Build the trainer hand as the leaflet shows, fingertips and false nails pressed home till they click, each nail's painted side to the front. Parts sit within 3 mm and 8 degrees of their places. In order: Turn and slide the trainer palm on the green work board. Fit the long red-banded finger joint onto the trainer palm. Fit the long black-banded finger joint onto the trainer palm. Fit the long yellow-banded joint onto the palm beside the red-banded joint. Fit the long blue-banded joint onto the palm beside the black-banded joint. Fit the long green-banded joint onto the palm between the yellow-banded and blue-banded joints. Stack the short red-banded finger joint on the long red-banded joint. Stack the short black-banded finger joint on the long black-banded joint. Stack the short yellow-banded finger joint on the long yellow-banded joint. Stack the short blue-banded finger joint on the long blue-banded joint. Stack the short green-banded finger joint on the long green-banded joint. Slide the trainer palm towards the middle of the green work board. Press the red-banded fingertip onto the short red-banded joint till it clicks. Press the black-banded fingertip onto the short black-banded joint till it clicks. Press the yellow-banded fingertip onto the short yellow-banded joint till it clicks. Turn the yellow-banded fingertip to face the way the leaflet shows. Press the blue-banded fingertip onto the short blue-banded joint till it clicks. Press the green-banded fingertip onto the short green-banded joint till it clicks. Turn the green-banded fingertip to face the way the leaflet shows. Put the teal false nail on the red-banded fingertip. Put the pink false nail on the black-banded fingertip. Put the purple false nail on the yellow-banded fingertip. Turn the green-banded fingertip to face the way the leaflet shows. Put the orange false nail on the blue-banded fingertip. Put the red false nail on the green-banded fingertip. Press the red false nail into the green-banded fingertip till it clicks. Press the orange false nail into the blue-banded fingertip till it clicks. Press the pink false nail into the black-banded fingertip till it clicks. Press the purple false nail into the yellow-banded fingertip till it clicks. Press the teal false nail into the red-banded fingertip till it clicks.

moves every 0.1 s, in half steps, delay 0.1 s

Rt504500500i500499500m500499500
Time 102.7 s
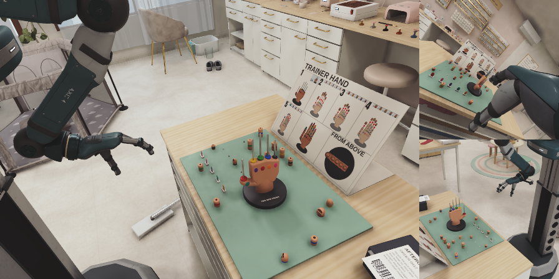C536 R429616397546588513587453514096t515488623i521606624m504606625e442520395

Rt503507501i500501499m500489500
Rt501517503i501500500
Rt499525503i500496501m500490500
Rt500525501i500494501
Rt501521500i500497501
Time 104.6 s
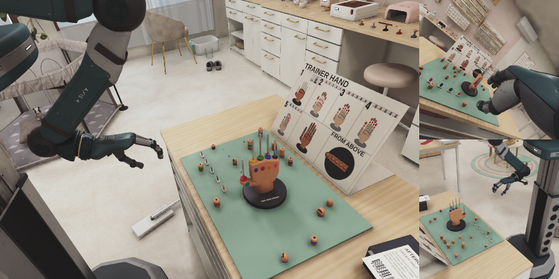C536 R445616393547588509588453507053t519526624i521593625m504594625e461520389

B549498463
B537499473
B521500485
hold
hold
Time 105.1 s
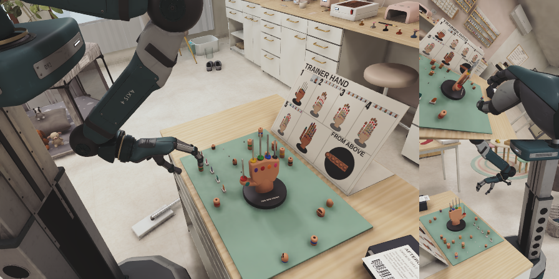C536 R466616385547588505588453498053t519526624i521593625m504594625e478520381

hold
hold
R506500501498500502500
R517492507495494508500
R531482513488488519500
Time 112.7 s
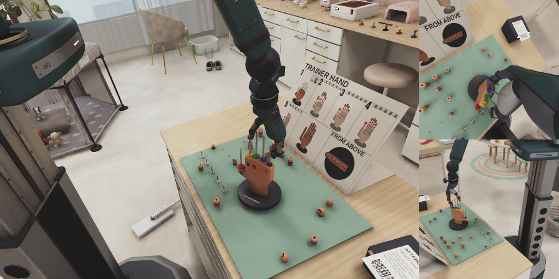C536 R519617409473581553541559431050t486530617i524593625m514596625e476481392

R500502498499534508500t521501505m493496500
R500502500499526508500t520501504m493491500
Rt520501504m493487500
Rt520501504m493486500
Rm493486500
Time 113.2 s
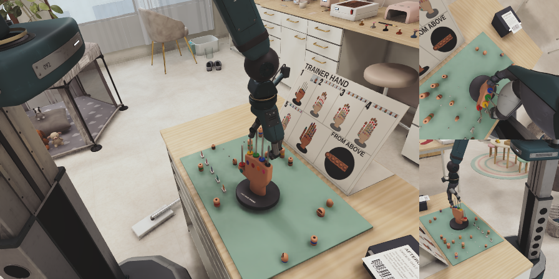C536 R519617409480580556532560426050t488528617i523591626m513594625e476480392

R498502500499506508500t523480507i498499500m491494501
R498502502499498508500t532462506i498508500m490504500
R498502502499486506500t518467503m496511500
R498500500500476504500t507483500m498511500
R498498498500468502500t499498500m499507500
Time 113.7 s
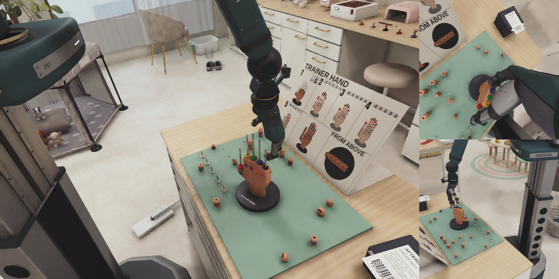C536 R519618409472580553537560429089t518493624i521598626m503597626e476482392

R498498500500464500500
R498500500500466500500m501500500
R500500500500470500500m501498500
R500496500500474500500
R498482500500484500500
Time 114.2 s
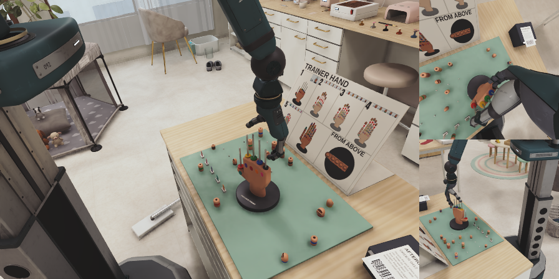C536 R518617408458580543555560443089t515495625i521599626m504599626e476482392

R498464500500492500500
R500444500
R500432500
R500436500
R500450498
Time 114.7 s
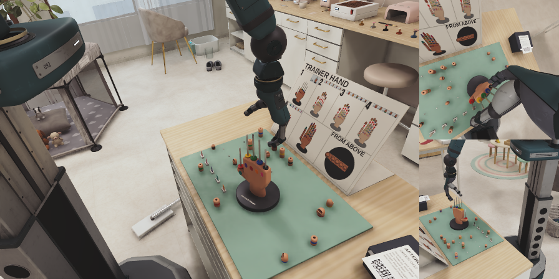C536 R517604408457580542558560445088t515495625i521599626m504599626e473471392

R500472500
hold
hold
hold
hold
Rt503511500i500498500m500495500
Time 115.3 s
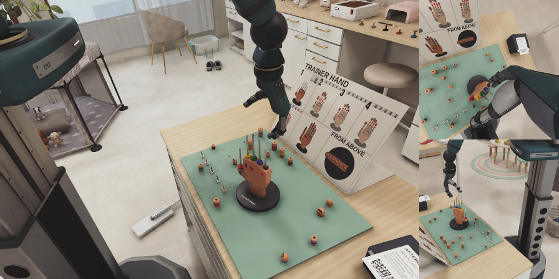C536 R517600408457580542557560445088t515495625i521599626m504599626e472468392

Rt502522502
Rt502523501i500498500
Rt501520500i500497500m500498500
Rt501513499
hold
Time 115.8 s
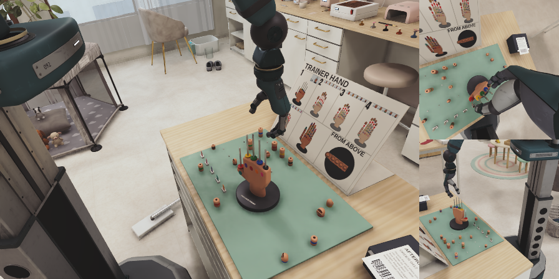C536 R517600408457580542557560445057t518522626i521594626m504594626e472468391

hold
Rt500502499
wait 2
R498500498500492500500
R496498496500482500500
R491498495500472500500
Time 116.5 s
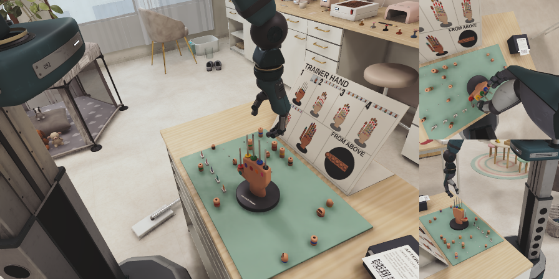C536 R517600408454580539561560448052t518526624i521594626m504594626e472468391

R488498495500466500500
R487498493500464500500
R487498493500462500500
R487498493500462500500
R488498495500462500500
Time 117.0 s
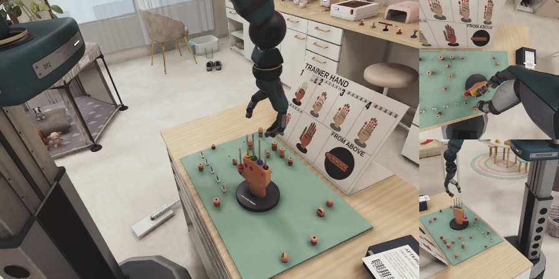C536 R513600406444580522574560470052t518526624i521594626m504594626e471467391

R490498495500466500500
R490502495500470500500
R494514497500480500500
R496524498500488500500
R498520498
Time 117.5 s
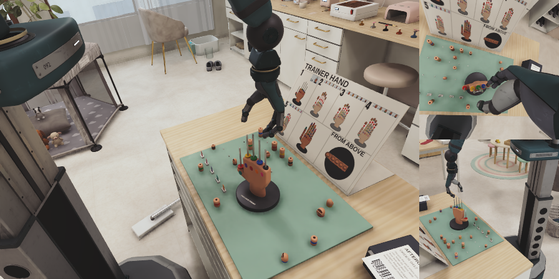C536 R511602404441580509579560488052t518526624i521594626m504594626e472468391

hold
R500500500500500500500
hold
hold
hold
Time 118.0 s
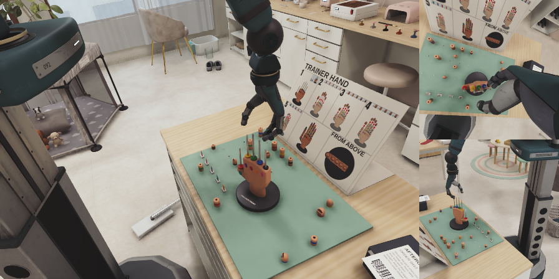C536 R511603404440580509579560488052t518526624i521594626m504594626e472469391

R498518498
R498536498
R498550500
R500554500
R498550500
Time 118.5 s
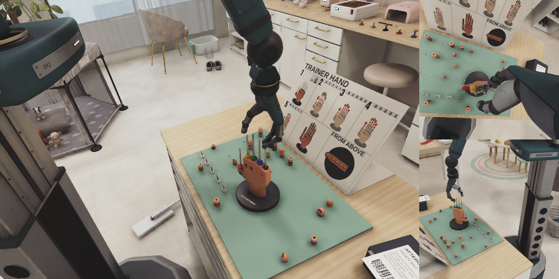C536 R511612404440580509579561488052t518526624i521594626m504594626e475477392

R500540500
R500524500
hold
hold
hold
R500500500500512500500
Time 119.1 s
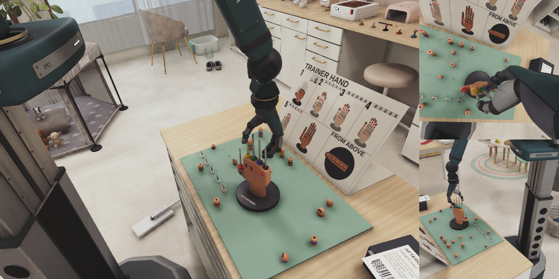C536 R511618404440580509579560488052t518526624i521594626m504594626e476481392

R502500500500524500500
R502500500500534500500
R500498500500538500500
R500498500500538500500
R500500500500538500500t501499500
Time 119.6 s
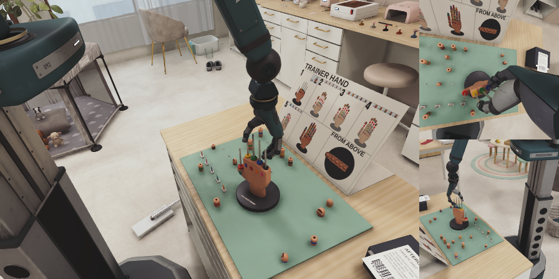C536 R511618405444580523574560469053t517526624i521594626m505594625e476481391

R500500500500540500500t504499500m497498499
R500500498500540502500t509499501m495497499
R500500498500538502500t513500501m494495499
R500500500500536502500t513500501m494495500
R502498500500524502500
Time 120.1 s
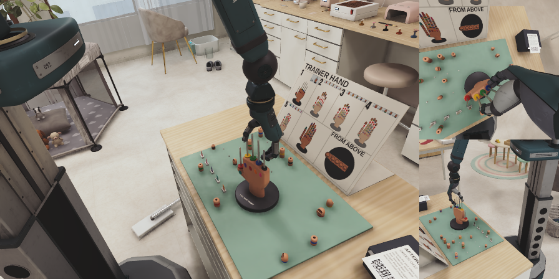C536 R512618406455580539561560448055t509523625i521594626m508593625e476480391

hold
hold
R500500500500518504500
R502500500500530504500
R502498502500540504500
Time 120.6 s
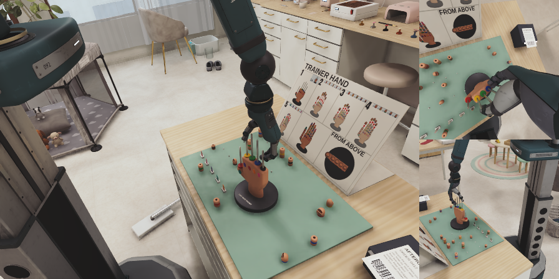C536 R512618406460580544556559442055t506522624i521594626m508592625e476479391

R502498502500544504500
R502500500500544504500
R502500500500544504500
R502502500501538506500t518500502m495504500
R502500500499532506500t519500502m494507500
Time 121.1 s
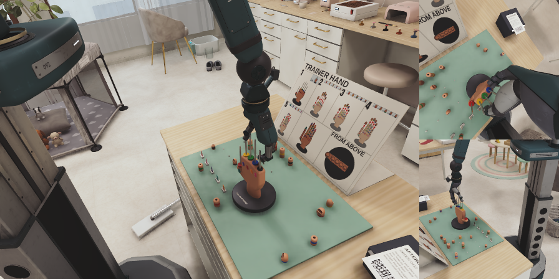C536 R513618406475580554537560429051t499526622i521594626m509591625e475478391

Rt520500503m493509501
Rt520499503m493509500
R502502502499512506500t520499504
R502502502m493505499
hold
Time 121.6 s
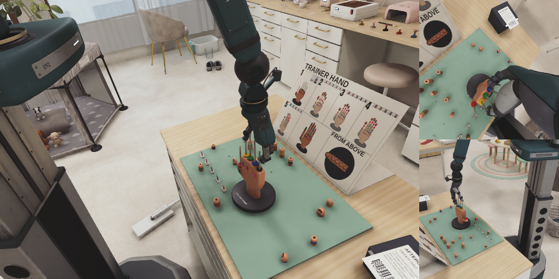C536 R513618406480580556531560426052t495528621i522594626m510595626e475478391

R502502500499506506500t510499503m498498500
R502502502499498506500t505499501i500499500m498500500
R502502502498488504500t500498500i500501500m500502500
R502500502500478504500t501496500i500504500m501504500
R502498502500470502500t501493500i500506500m501507500
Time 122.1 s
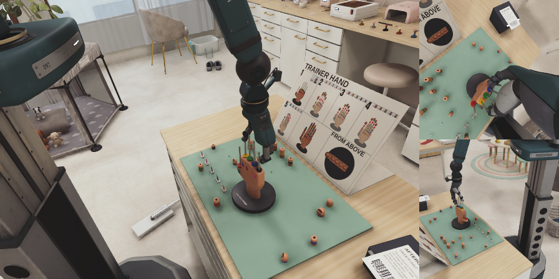C536 R513618406475580554535560428052t494528621i522594626m509595625e475479391

R500498500500466502500t504469501i500507500m498509500
R498498500500466502500t514462501i499505499m496508500
R498500500500470502500t518462500i499505499
R498498502500474500500t519482500i499501500m497500500
R498484500500484500500t510500501i500497500m498495499
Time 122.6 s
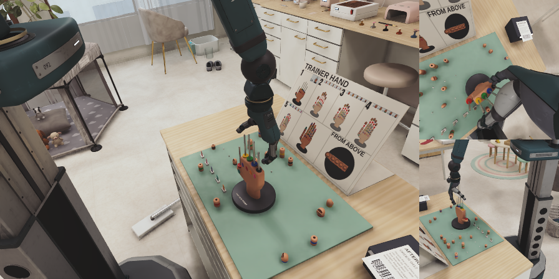C536 R512617406459580545553560441096t508489622i521604625m506606626e476479391

R498464498500492500500t504508502m498493500
R500444498i500496500m499494500
R500432500t500504501
R500436500i500499500
R500450500
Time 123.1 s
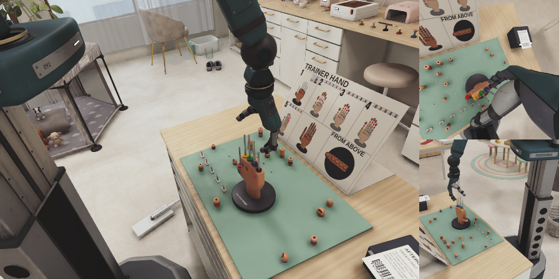C536 R512605406457580542557560444089t515495624i521599625m504598625e472468390

R500472500
hold
hold
hold
Rt503512500i500495500m500495500
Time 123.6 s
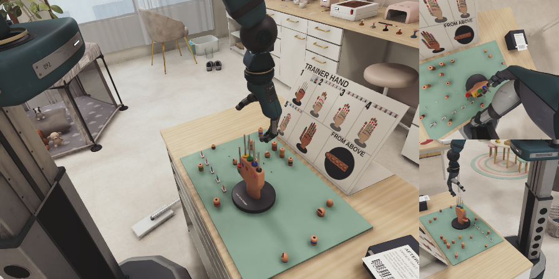C536 R512600406457580542557560444088t515495625i521598625m504598625e471465390

Rt502524502
Rt502523501
Rt502520499
hold
Rt501507499
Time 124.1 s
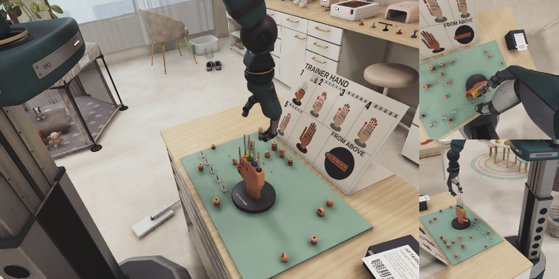C536 R512600406457580542557560444055t518523625i521593625m504594625e471465390

hold
hold
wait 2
R498500498500492500500
R494502499500484500500
R492506497500474500500
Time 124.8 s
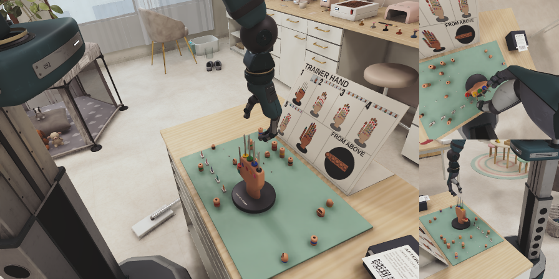C536 R511600406455580540560560447052t519526625i521593625m504594625e471465390

R490508497500468500500
R490508495500464500500
R490508495500466500500
R491506495500472500500
R494504497500480500500
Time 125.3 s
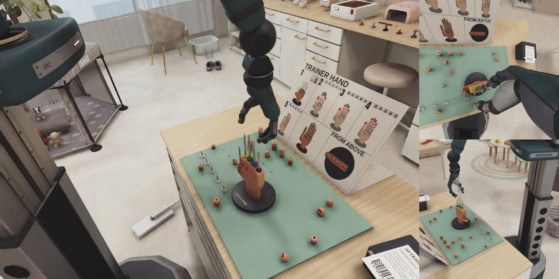C536 R509602404445580525572560466052t519526625i521593625m504594625e471467390

R496502498500490500500
hold
hold
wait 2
R498518500
R498538500
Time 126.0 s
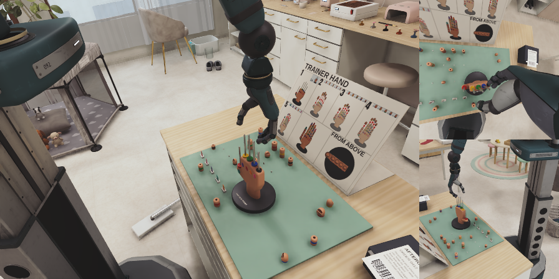C536 R508604404444580523574560469052t519526625i521593625m504594625e472468390

R498552500
R500554500
R500550500
R500540500
R500522500
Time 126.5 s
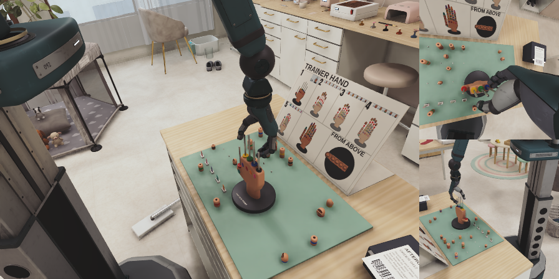C536 R508617404444580523573561469052t519526625i521593625m504594625e475478391

R500508500
hold
R500500500
hold
R500500500500510500500
R500500500500524500500
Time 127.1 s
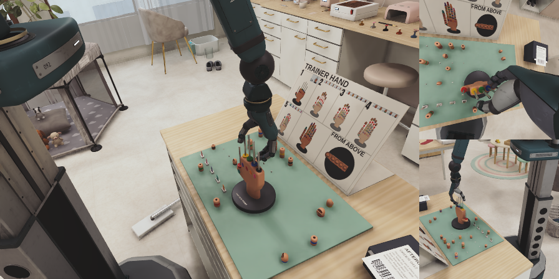C536 R508618404445580524573560468052t519526625i521593625m504594625e476479391

R500500500500534500500
R500500500500538500500
R500500500500538500500
R500500500500540500500m498499500
R500500500500540500500m496498500
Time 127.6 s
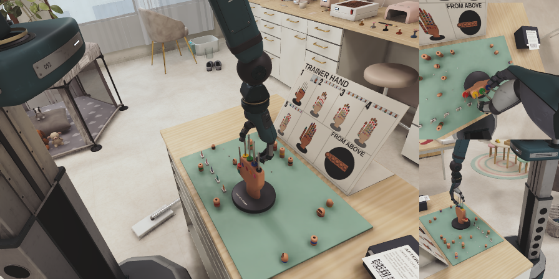C536 R509618405456580541559560446053t514525625i521593625m507594625e475478391

R498500498500540502500t507500500m494497500
R498500498500538504500t513500500m494496500
R498500498500536504500t513500500m494495500
R500498500500524502500m494495500
hold
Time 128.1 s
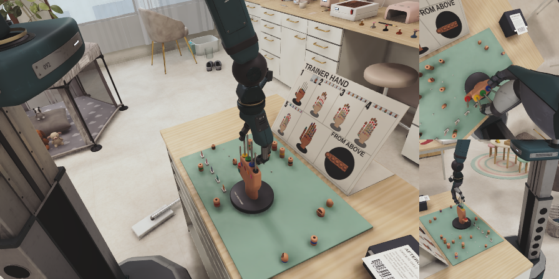C536 R509618405469580551544560433055t508523624i521593625m507593625e475478391

hold
R500500500500514504500
R500500500500522504500
R500498500500526504500
R502498502499528506500
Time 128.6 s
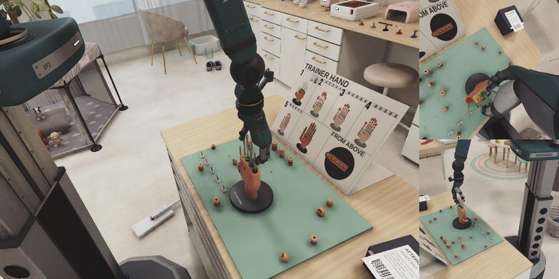C536 R509618405474580554538560429055t506523624i521593625m507592625e475477391

R502500502499526506500
R502500500500522504500
R502500500500516504500m498505500
Rt517500501m496508499
R502500502m494511499
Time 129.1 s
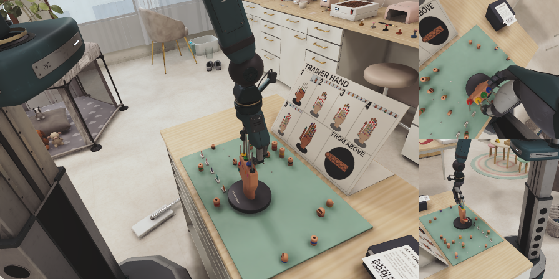C536 R509618405479580556529560426052t505525623i521593625m507592625e475477391

Rm493511498
R504502502500504504500t509499501m498508499
R504502502500496502500t504499501m499501500
R502500502500486502500t501498500i500501500m500499500
R502500502500476502500t501495501i500504500m501500501
R504500502500470502500t501492501i500506500m501503500
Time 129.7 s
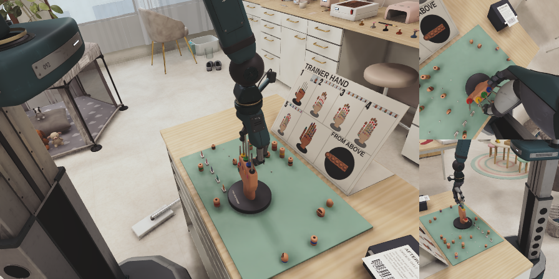C536 R509618405475580554535560428052t504527622i521594625m506595625e475477391

R500500500500466502500t503470501i500512499m499511500
R498498500500464502500t509464500i500508499
R498498500500468500500t512462498i500502500m498504500
R500496500500474500500t510484499i500495501m498496500
R500484500500484500500t504500500i500496500m499494500
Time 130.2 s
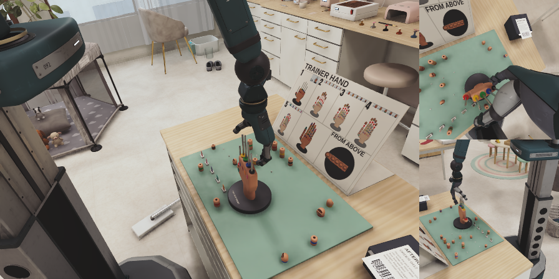C536 R509617405459580545554560441096t513488623i521602625m505604625e475478391

R500464500t501508502i500499499m499495500
R500444500t499507501
R500432500500500500500i500504498
R500436500i500504498
R500450500i500504498
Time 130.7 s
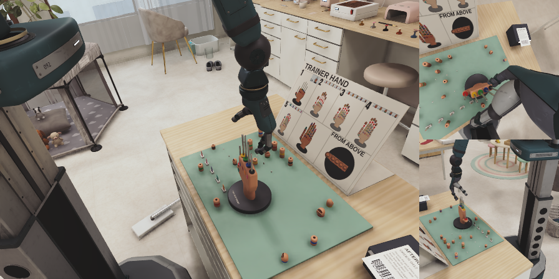C536 R509605405458580543557560444087t515495624i521596627m504598625e471466390

R500472500i500504498
Ri500504498
hold
hold
Rm500499500
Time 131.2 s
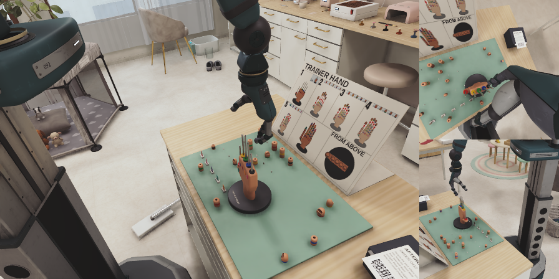C536 R509600405457580542556560444086t515495624i521595627m504598625e470464390

Rt500498500i499506498m500486498
Rt501495500i497508498m500459483
Rt500494499i495510497m501452464
Rt501495499m502462454
Rt500497499m502483466
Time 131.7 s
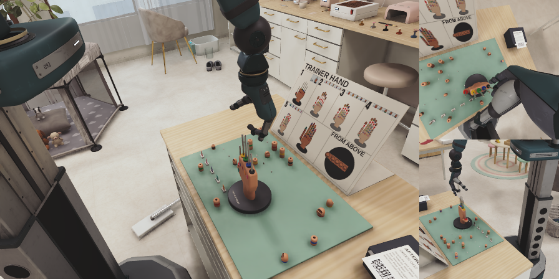C536 R509600405457580542556560444071t515490623i516604625m505549592e470464390

hold
Rm500499494
hold
hold
hold
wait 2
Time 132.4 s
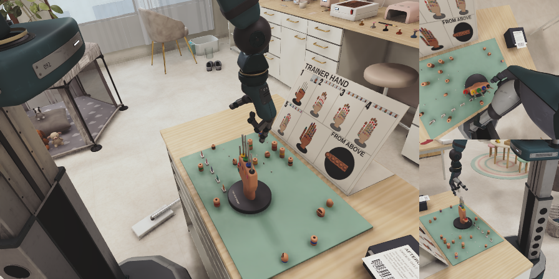C536 R509600405457580542556560444072t515488623i516605624m506544574e470464390

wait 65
R509494515501488494500t500508502i500492502
R519488532501472488500t500517501i500484501
R529480554502456482500t500516501i500484501
R536476571500444478500t500511500i500489500
R541472583500436472500t500511500i500488500
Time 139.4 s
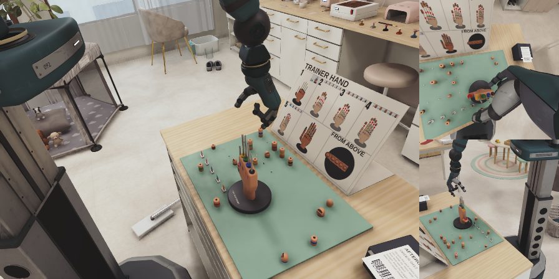C536 R514597414456585531577553464047t515504624i516588625m506544574e468462395

R544470588499432468500t500513500i500488500
R544470590497432466500t500512500i500489500
R545468594495432466500t500510500i500489500
R543468597493432464500t500509500i500495500
R543468597493434463500t500507500i500495500
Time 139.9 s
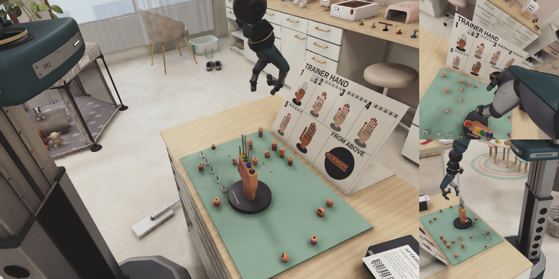C536 R526589437472596504595527518023t515520625i516572626m506544574e464461406

R541470595492438461500t500503500i499497500
R538472591490440461500
R531476578491450465500t500504499i500493499m500500499
R525482560492462473500t500501500i500499500m501500500
R513490535497478484500
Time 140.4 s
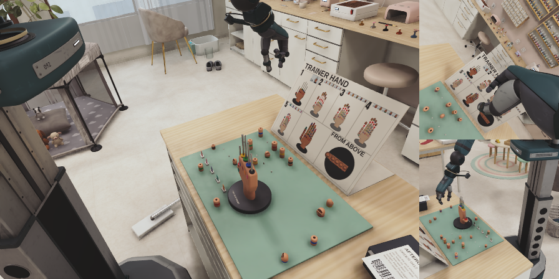C536 R537583457505599489580502560015t515525624i515567625m506544574e462464414

R505496514499492494500m500500501
hold
hold
hold
R498506500
R498514498e500514500
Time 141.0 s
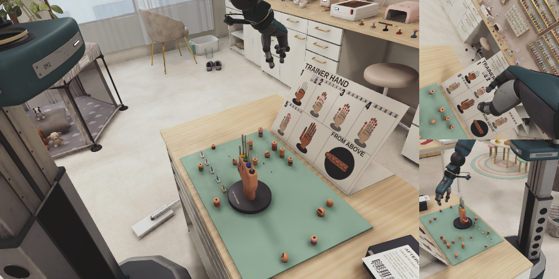C536 R538583459508599489578500563017t515524625i515569626m506543574e462464415

R500526498e500526500
R500536498500500500500e500536500
R500544500e502542500
R500550500e502548502
R500550500e502548502
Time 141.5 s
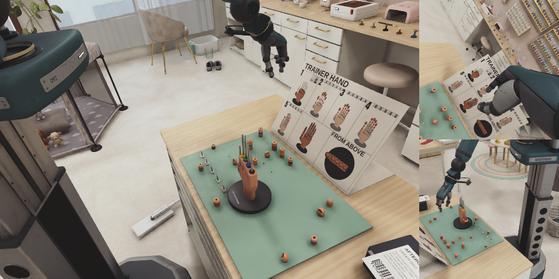C536 R538593459508599489578500563017t515524625i515569626m506543574e462474415

R500544500e500544500
R500540500e500542500
R500538500e498540500
R500542500e500542500
R500540500e500540500
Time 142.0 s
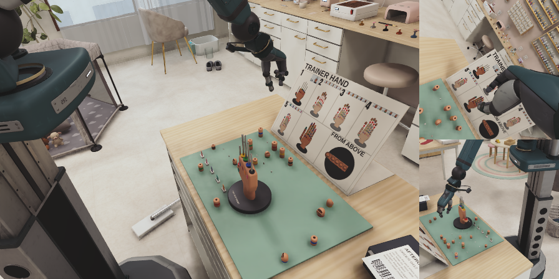C536 R538604459508599489578500563017t515524625i515569626m506543574e462485415

R500538500e500540500
R500540500e500542500
R500546498e500544500
R500544498e500542500
R500538500e500540500
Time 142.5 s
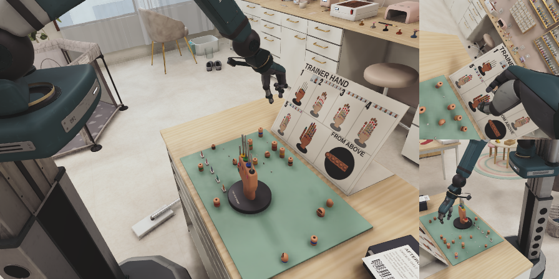C536 R538615458508599489578500563017t515524625i515569626m506543574e462496415

R500538500e500540500
R500542500e500542500
R500542500e500542500
R500542500e500542500
R500540500e500542500
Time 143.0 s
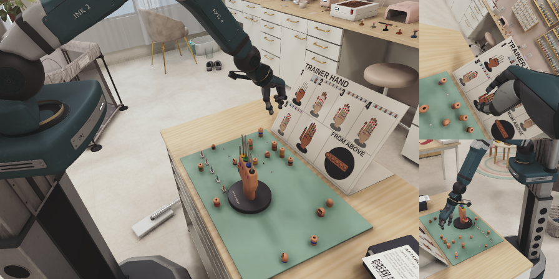C536 R538626459508599489578500563017t515524625i515569626m506543574e462507415

R500540500e500542500
R500540500e500540500
R500538498e500538500
R500532498e498534498
R500522500e496526498
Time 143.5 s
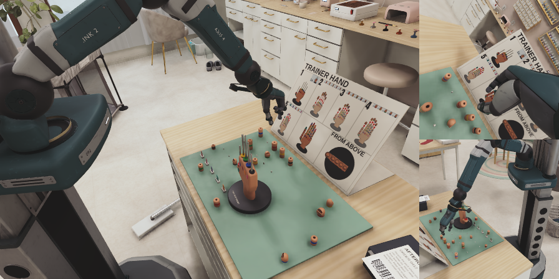C536 R538636458509599489578500563017t515524625i515569626m506543574e462517415

hold
hold
hold
hold
hold
R500524500
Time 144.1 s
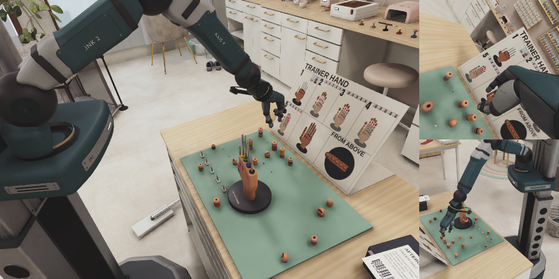C536 R538637459508599489578500563017t515524625i515569626m506543574e462518415

R500548498
R498562498
R500558500
R498538500
R500514500
